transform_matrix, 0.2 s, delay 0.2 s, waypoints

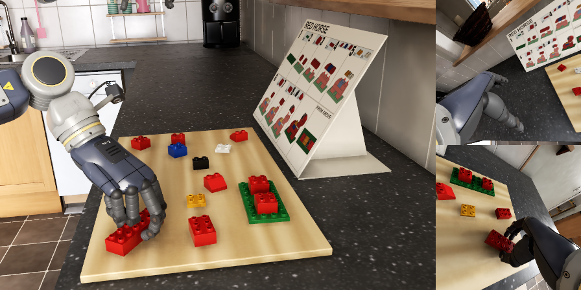R 361 -387 933, 0 0 -100, 63 -77 0, 34, tips 15 22 124, 24 71 125, 7 72 125, -10 40 66, -21 39 60. L 536 147 1218, 0 0 -100, -100 0 0, 96, tips 15 12 123, 21 -106 124, 4 -106 125, -13 -107 122, -28 -104 102. Base. Camera 286 -906 1253, 35 86 -36, 92 -39 -3
right matrix: 0.774 0.633 -0.003 0.361 0.633 -0.774 0.000 -0.387 -0.003 -0.002 -1.000 0.933; gripper: 0.034; thumb: 0.015 0.022 0.124; index: 0.024 0.071 0.125; middle: 0.007 0.072 0.125; ring: -0.010 0.040 0.066; little: -0.021 0.039 0.060
left matrix: 0.001 -1.000 -0.002 0.536 -1.000 -0.001 0.001 0.147 -0.001 0.002 -1.000 1.218; gripper: 0.096; thumb: 0.015 0.012 0.123; index: 0.021 -0.106 0.124; middle: 0.004 -0.106 0.125; ring: -0.013 -0.107 0.122; little: -0.028 -0.104 0.102
base: 0.000 0.000 0.000

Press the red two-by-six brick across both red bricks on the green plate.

right matrix: 0.774 0.634 -0.003 0.361 0.634 -0.774 0.001 -0.387 -0.002 -0.002 -1.000 0.931; gripper: 0.029; thumb: 0.014 0.024 0.124; index: 0.023 0.069 0.125; middle: 0.007 0.070 0.125; ring: -0.010 0.041 0.065; little: -0.022 0.040 0.059
left matrix: 0.000 -1.000 -0.001 0.536 -1.000 0.000 0.000 0.147 0.000 0.001 -1.000 1.218
base: -0.001 0.000 -0.001
